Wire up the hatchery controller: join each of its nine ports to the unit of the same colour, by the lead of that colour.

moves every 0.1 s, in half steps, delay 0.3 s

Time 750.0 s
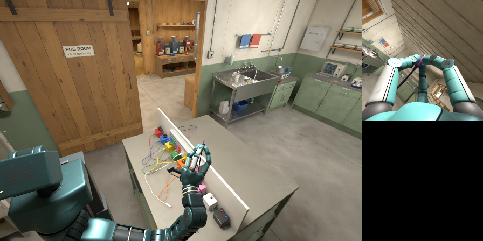C534 R523617373535441572565460435008t500486652i507504650m487507652e481701320

R434556467501486498500m504495497
R431556467500486500500m504495497
R431558473500486500500m504495498
R434560478500490500500m504495498
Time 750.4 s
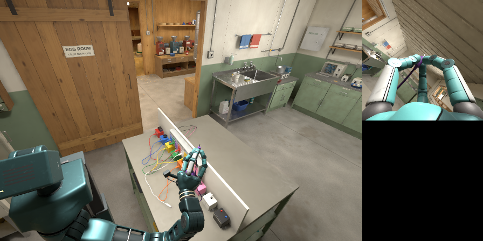C534 R516623370531440574569460439008t500486652i507504650m487507652e477710317

R435564484i499500500m504495498
R434564485m505494497
R432564487t500505498i499499499m505494496
R435566490498498499500m505494496
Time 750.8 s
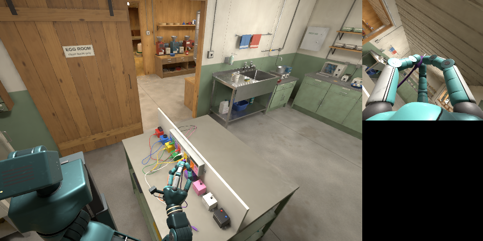C534 R501636364526440576573461445008t500486652i507504650m487507653e467724313

R439566495m505494497
R445566503494498500500t500504499i500500501m504495498
R455566519490498502500m505494497
R465568535486498504500m504495497
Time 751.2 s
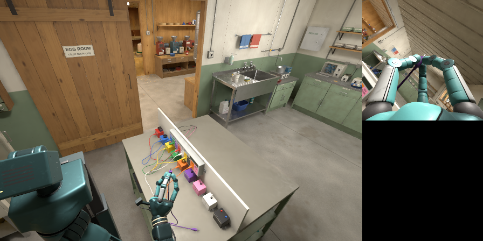C534 R487650361525441576574460445007t500486652i506503649m488507652e452736313

R473570548483500504500i501500500m503495498
R479570553482500506500m503496498
R482570555481500507500m503496498
R487568555478502507500m503495498
